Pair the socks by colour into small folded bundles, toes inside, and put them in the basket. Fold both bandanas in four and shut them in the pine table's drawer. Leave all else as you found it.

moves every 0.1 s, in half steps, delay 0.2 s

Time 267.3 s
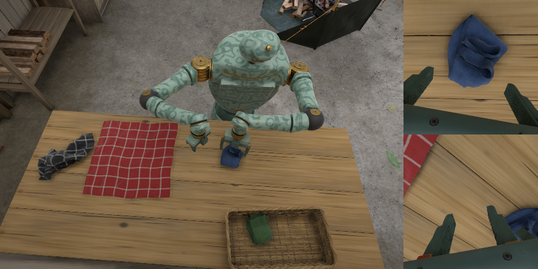C561 R499750371499600500568500573050e443713411 L542760368494598480596500471110e618701379

L499522496485500504500
L501528494483500505500
L501526494483500505500
L499526494483500505500
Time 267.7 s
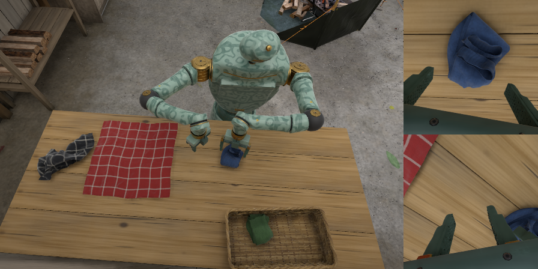C561 R499750371499600500568500573050e443713411 L542763367492596474596500471110e618703379

L499526496483500505500
L500524498489500504500
L500524500
L500526500498500502500
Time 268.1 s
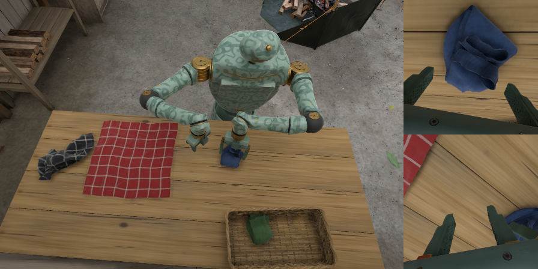C561 R499750371500600500568500573050e443713411 L542769366489592463596500471110e619707378

L500526500
L502524500498500502500
L502522500496500499500
L500522500496500499500
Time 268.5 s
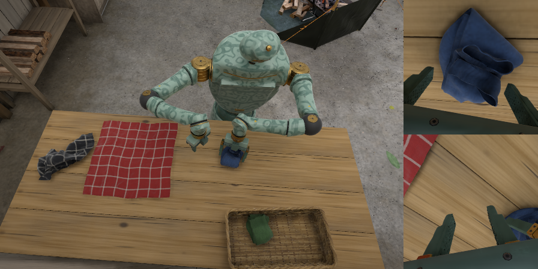C561 R499750371499600500568500573050e443713411 L542774366488592462596500471110e619710378

L500520502
L500514502
hold
hold
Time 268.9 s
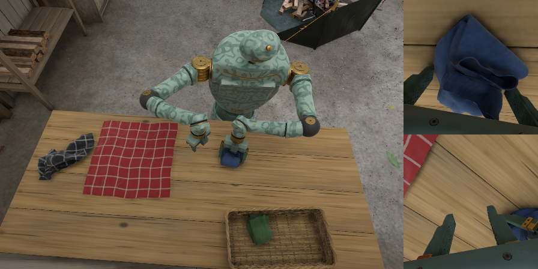C561 R499750371499600500568500573050e443713411 L542779366487591460596500471110e619713378

L500502500500500500500
hold
L500502500500500500492
hold
hold
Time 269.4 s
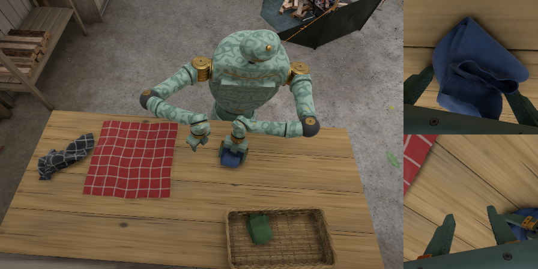C561 R499750371499600500568500573050e443713411 L542779366487591460596500471106e619713378

hold
L502502500500500500491
hold
hold
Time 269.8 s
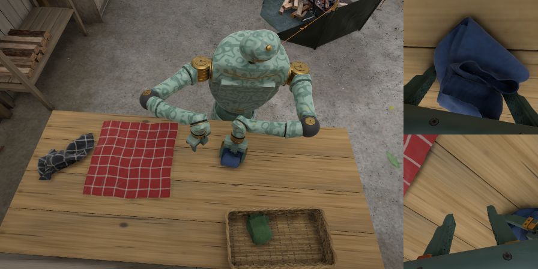C561 R499750371499600500568500573050e443713411 L542779366487591460596500471093e619713378

L500502500500500500491
hold
L500502498
hold
